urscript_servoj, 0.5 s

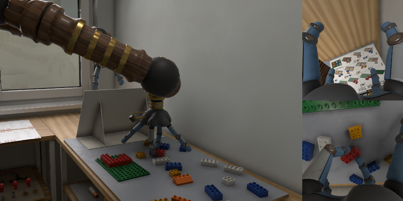R joints 29 66 -97 89 66 -83 23, 680 -51 46, 0 0 -100, 76 65 0, 29, tips 0 -23 180, 146 0 158, 0 26 180, -146 0 158. L joints -6 81 85 78 -70 -104 132, 725 556 253, 10 -23 -97, 92 38 0, 195, tips 0 110 179, 110 0 179, 0 -110 179, -110 0 179. Torso joints 364. Base. Camera 33 -1056 469, 52 84 -18, 85 -52 2
servoj([0.5013, 1.1572, -1.6925, 1.5584, 1.1528, -1.4486, 0.3964]) # right
rq_move(218) # right
set_thumb([0.000, -0.023, 0.180]) # right
set_index([0.146, 0.000, 0.158]) # right
set_middle([0.000, 0.026, 0.180]) # right
set_ring([-0.146, 0.000, 0.158]) # right
servoj([-0.0966, 1.4104, 1.4778, 1.3678, -1.2181, -1.8135, 2.3027]) # left
rq_move(0) # left
set_thumb([0.000, 0.110, 0.179]) # left
set_index([0.110, 0.000, 0.179]) # left
set_middle([0.000, -0.110, 0.179]) # left
set_ring([-0.110, 0.000, 0.179]) # left
set_torso([0.364])
set_base([0.000, 0.000, 0.0000])

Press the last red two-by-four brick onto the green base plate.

servoj([0.5409, 1.2234, -1.7275, 1.8152, 1.1897, -1.5114, 0.2449]) # right
rq_move(241) # right
set_thumb([0.000, 0.001, 0.165]) # right
set_index([0.134, 0.000, 0.167]) # right
set_middle([0.000, -0.008, 0.158]) # right
set_ring([-0.134, 0.000, 0.167]) # right
servoj([-0.0963, 1.4116, 1.4769, 1.3673, -1.2191, -1.8146, 2.3031]) # left
set_torso([0.363])
set_base([0.000, 0.000, 0.0003])
